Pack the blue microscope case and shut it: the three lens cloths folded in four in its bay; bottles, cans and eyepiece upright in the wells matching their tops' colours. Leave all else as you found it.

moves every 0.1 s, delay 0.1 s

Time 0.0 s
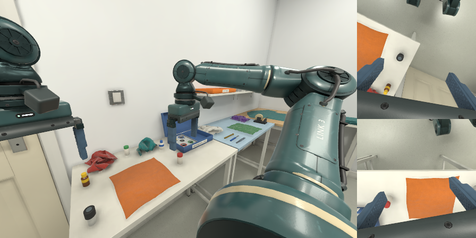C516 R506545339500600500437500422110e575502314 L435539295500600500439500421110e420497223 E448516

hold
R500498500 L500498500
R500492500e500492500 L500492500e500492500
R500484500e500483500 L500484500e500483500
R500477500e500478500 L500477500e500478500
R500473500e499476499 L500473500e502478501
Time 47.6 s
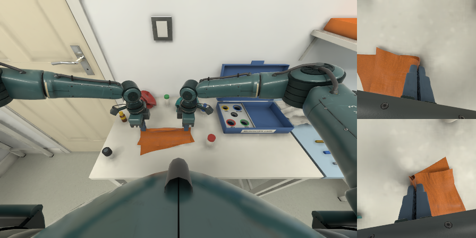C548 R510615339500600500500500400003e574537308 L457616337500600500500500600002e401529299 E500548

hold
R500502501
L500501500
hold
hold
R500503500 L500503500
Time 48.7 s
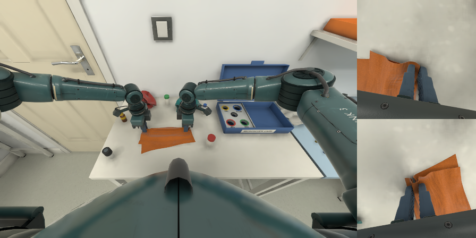C548 R510618340500600500500500400008e573539308 L457618338500600500500500600007e402531299 E500548

R500501503 L500501497
R500501503500500500512 L500501496500500500510
R500501503 L500501496
R500501504500500500506 L499501496500500500506
R500501504 L499501496
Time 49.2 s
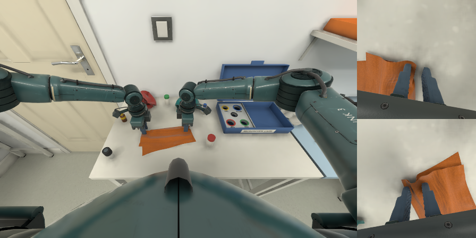C548 R510618342500600500500500400026e572539308 L457618337500600500500500600026e401531299 E500548

R500501504500500500506 L500501496500500500506
R500501504 L500501497
R500501504500500500504 L499501497500500500506
R501501503 L499501496
R501501502 L500501496
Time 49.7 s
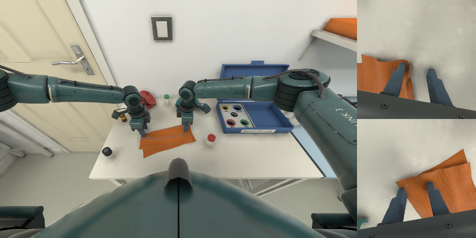C548 R510618344500600500500500400036e572539309 L457618335500600500500500600038e400530298 E500548

hold
R500500501 L500500499
R500496501 L499495500
R501489501 L499488500
R502478500 L498478500
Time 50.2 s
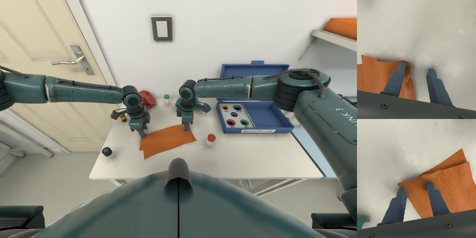C548 R510616344500600500500500400036e572538308 L457616334500600500500500600038e399529297 E500548

R505470500e509481499 L495471500e494483494
R508469500e511480497 L492469500
R510471500e513483496 L490471500
R509478500e510489497 L491478500
R507486500e506492498 L494486500
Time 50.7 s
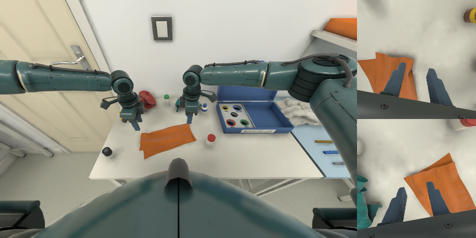C548 R514601344500600500500500400036e577530307 L453602334501600500500500600038e395522293 E500548

R504494501 L496494501500500501500
hold
hold
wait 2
L500500500
L500501497500499500496
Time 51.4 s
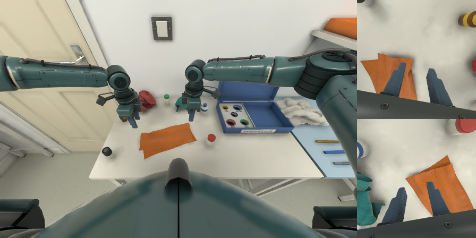C548 R515599344500600500500500400036e578529307 L452600334500600500500500600038e394521293 E500548

L501504493500498500500
L502507487500496500490
L503510481500493500500
L504511478500492500491
L504512478499492500500
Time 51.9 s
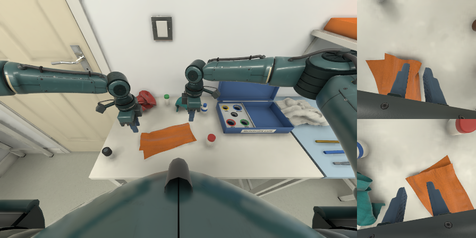C548 R515599344500600500500500400036e578529307 L453604326500600500490500600017e393522291 E500548

L504512478499492500492
L503512477500492499500e498502498
L503512478500493499492
L503513479500493500500
R500500500 L503515484500494500500
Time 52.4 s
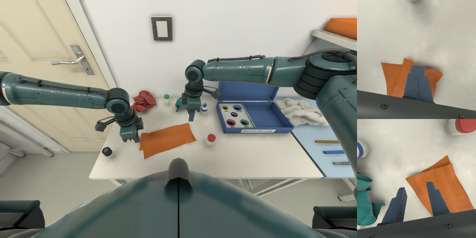C548 R515599344500600500500500400036e578529307 L455611314500600500475500597000e391524291 E500548

L502517492500497500500
L501516498
L500513500
L500508500
L500506500
